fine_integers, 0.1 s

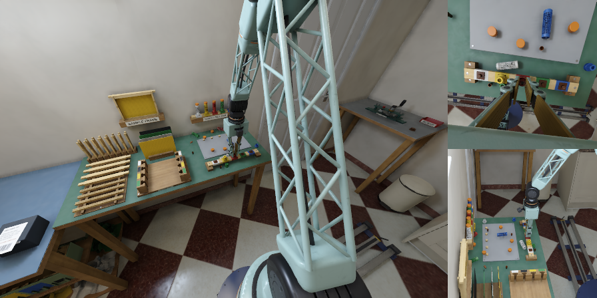R 693 -143 62, 0 0 -100, 0 -100 0, 17. Camera 59 179 710, 70 -28 -66, -37 -93 0
69346,-14299,6216,31394,-5,42,1720

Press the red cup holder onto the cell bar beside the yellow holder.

69354,-14300,6415,31394,132,42,2749
